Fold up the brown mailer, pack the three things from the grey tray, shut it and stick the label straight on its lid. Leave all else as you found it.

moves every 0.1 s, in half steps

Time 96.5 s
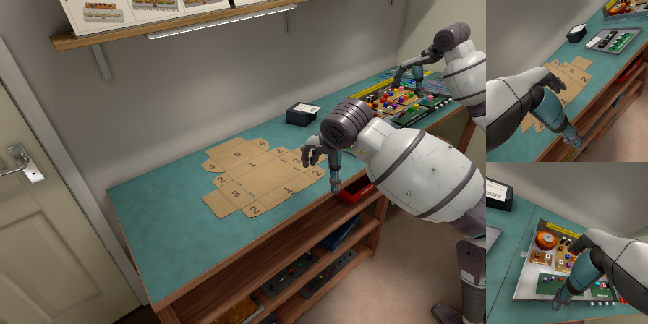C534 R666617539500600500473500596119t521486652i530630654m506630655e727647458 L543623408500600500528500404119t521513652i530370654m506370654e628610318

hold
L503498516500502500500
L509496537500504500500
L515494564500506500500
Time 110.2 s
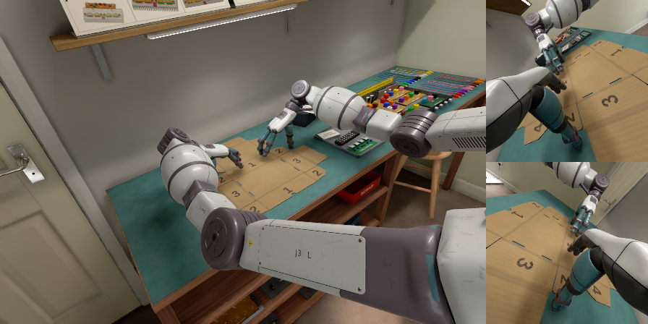C534 R518650492486599492415484449119t521486652i530630654m506630655e620611433 L464650456513599511423517439119t521514652i530370654m506370654e485605340

L496516501500498498500
Lt502500500
hold
Rt501501500 L498514498501500496500t502500500
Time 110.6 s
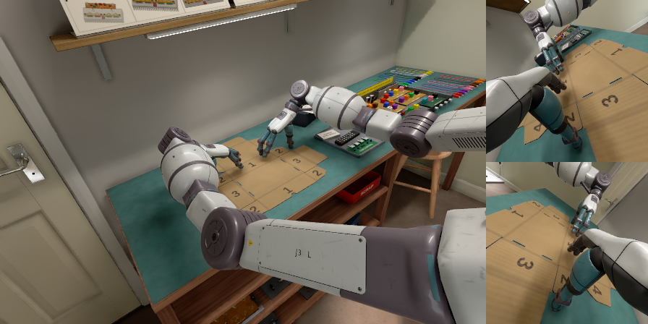C534 R518651492487599493415485449119t521486652i530630654m506630655e620611433 L464651456512599510423516438119t520514652i530370654m506370654e485604340

R504512501 L500512498
R505510497 L501510496t503500500
R507506495t502501501 L502506491
R508502488 L505502485t505499501
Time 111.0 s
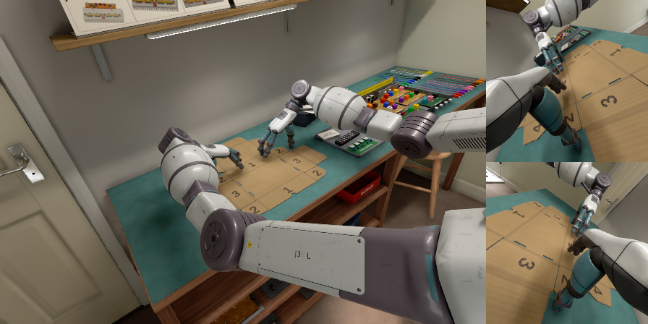C534 R519650492487599493415485449119t518486651i530630654m506630655e621613433 L465651455512599510423516438119t518514651i530370654m506370654e485605339

R508500470t505501501 L508502468
R510500449t505501501 L511502451t506499501e481534438
R510502439t504501501 L510502439e480536429
R510502439 L510502437e482534430
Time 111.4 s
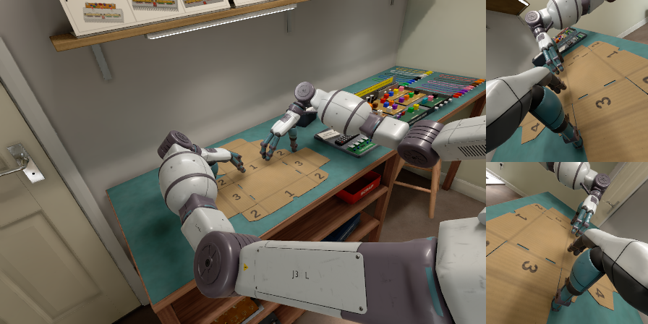C534 R521650483486599492415484449119t522486652i530630654m506630655e628621430 L466650447512599511423516438119t523513652i530370654m506370654e481611328

R509502441 L508504439
R509502441 L509504441
R509504441 L511504441
R510504439 L510504439
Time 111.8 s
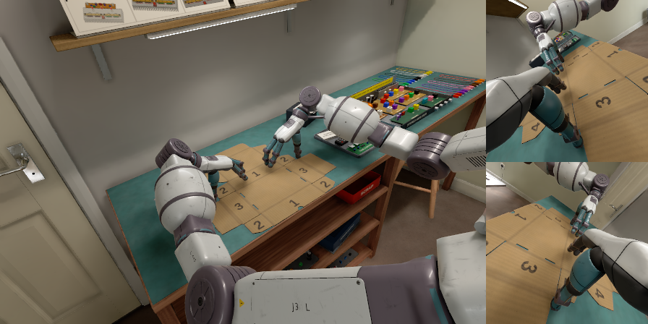C534 R522650471486599492415484450119t522486652i530630654m506630655e634629425 L468650435513599511423517438119t522513652i530370654m506370654e479617314

R510502439 L510504439t502501499
R508502439 L508504439
R509504441 L509504441t501502499
R509504441t501502500 L508504439t503502500
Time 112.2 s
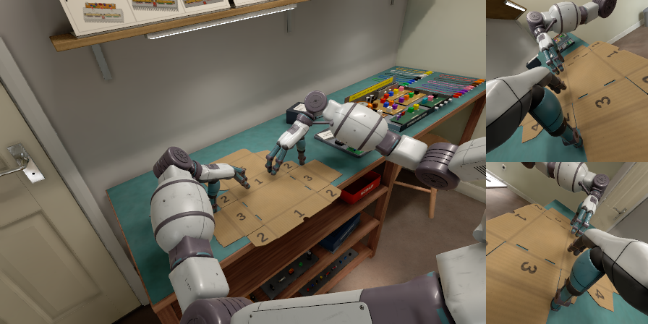C534 R524650459486599492415484450119t522486652i530630654m506630655e639636420 L470650423512599511423517438119t521513652i530370654m506370654e477621301

R509502441t501502500 L510504439t503502500
R509502441 L509504441t503501499
R506502450 L506504450
R505500462 L505500462
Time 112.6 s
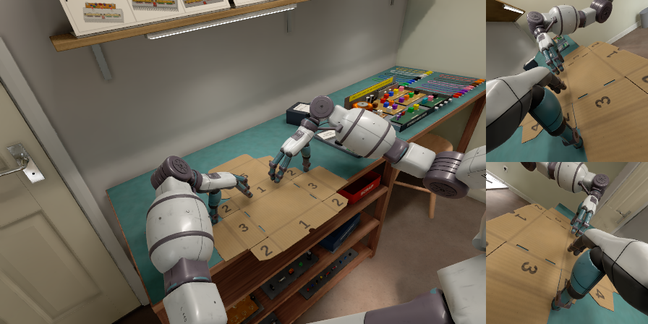C534 R526650448486599492415484449119t522487651i530630654m506630655e644641415 L472650411513599511423517438119t522514651i530370654m506370654e476623289

R500480482 L496484480t501500500
R498462492500502500500t501502500 L482468493t499498500
R498468480513508504500t500500501 L449472488496494501500t499500501e479472496
R499494455526512505500t499499500 L419494473493488505500e476470484
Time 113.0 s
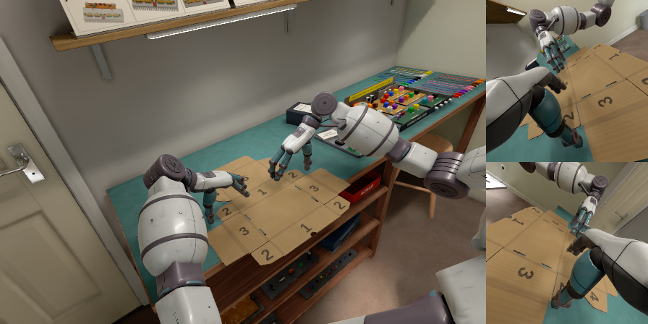C534 R526645444485599496414485451119t523488652i530630654m506630655e645641415 L468646408513599510424516437119t522513651i530370654m506370654e474620287

R498506441532516506500t499498500 L405504464491484508500e477472478
R498504441534518507500 L403506464493482507500t499499500e482474479
R499506443534516507500 L403506466493482507500
R499506443534516507500 L402506467491484508500t499500500
